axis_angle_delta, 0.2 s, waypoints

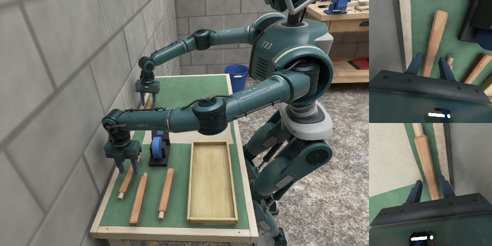R 628 -131 835, 11 0 -99, 99 -2 11, 44. L 609 328 837, -1 1 -100, -100 9 1, 44. Base. Camera 319 936 1467, 10 -81 -57, -99 -8 -7

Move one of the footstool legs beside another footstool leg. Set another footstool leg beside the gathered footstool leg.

right position: 0.1 0.0 -1.1; rotation: -0.14 -0.99 0.04 0.2
left position: 0.0 0.0 -1.2; rotation: -0.23 -0.81 -0.54 0.1
base: 0.0 0.0 0.0
